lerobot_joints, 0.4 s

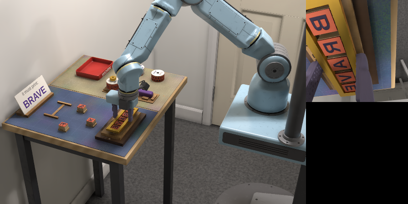R joints -16 46 35 100 -49 53 -35, 474 334 49, 0 1 -100, -100 2 0, 47. Torso joints 494. Base. Camera -117 1535 991, 32 -77 -55, -92 -39 0
{"j1.pos": -15.7, "j2.pos": 46.0, "j3.pos": 35.0, "j4.pos": 99.5, "j5.pos": -49.2, "j6.pos": 53.0, "j7.pos": -35.3, "grip.pos": 65, "t1.pos": 493.8, "forward.pos": 0.0, "left.pos": 0.0, "turn_left.pos": 0.0}

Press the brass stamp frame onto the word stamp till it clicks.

{"j1.pos": -16.0, "j2.pos": 46.6, "j3.pos": 34.5, "j4.pos": 99.8, "j5.pos": -49.5, "j6.pos": 51.9, "j7.pos": -34.5, "grip.pos": 52, "t1.pos": 493.8, "forward.pos": -0.2, "left.pos": 0.0, "turn_left.pos": 0.0}
